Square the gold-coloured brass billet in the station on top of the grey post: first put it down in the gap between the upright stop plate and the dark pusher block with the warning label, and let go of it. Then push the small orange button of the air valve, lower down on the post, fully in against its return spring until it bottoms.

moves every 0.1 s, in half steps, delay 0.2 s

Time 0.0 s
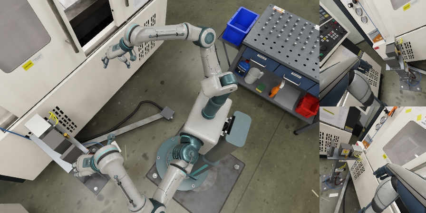C563 R452698404499600500400499499093t515490622i521603619m504605623r487605619l472601598e556674431 L436710288500600500600500501093t515510622i521397619m504395623r487394619l472398598e499726244

hold
R500504500 L500504500
R500516500e500516500 L500516500e500516500
R500532500e500534500 L500532500e498534500
R500546500e500544500 L500546500e502544500
R498554500e503544503 L498556500e507548496
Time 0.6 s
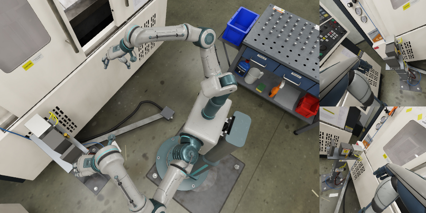C563 R452700404499600500400499499093t515490622i521603619m504605623r487605619l472601598e556675432 L436713288500600500600500501093t515510622i521397619m504395623r487394619l472398598e499727243

R500548500e500542502 L500548500e503544497
R500542500e500540500 L500542500e500542500
R500540500e500540500 L500540500e500540500
R500542500e500540500 L500542500e500540500
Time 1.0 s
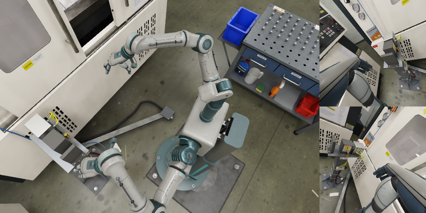C563 R452711404499600500400499499093t515490622i521603619m504605623r487605619l472601598e556684432 L436724288500600500600500501093t515510622i521397619m504395623r487394619l472398598e500737243

R500538500e500538500 L500538500e500538500
R500538500e500540500 L500538500e498538500
R500528500e497538497 L500528500e495534503
R500514500e497528495 L500514500e491522506
